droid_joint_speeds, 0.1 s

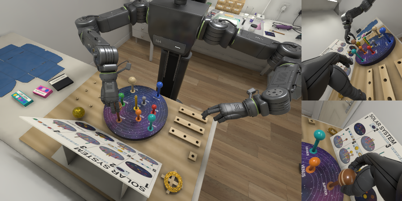R joints 84 31 -80 93 68 -64 29, 586 -37 996, 0 0 -100, 81 58 0, 39, tips 13 11 104, 20 63 105, 4 62 105, -9 36 47, -18 35 43. L joints 88 88 -90 102 139 -56 -67, 456 337 1011, 14 -29 -95, -42 85 -33, 74, tips 13 4 104, 20 -82 105, 5 -83 105, -9 -34 56, -18 -33 49. Torso joints 701. Base. Camera 847 221 1488, -57 -23 -79, -45 89 6

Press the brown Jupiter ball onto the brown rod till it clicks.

[0.00, 0.00, 0.00, 0.00, 0.00, 0.00, 0.00, 0.49, -0.004, -0.011, 0.000, 0.003, 0.013, 0.000, 0.000, 0.016, 0.000, 0.000, 0.000, 0.000, 0.000, 0.000, 0.000, 0.00, 0.00, 0.00, 0.00, 0.00, 0.00, 0.00, 0.08, 0.000, 0.000, 0.000, 0.000, 0.000, 0.000, 0.000, 0.000, 0.000, 0.000, 0.000, 0.000, 0.000, 0.000, 0.000, 0.000, 0.000, 0.000, 0.00]
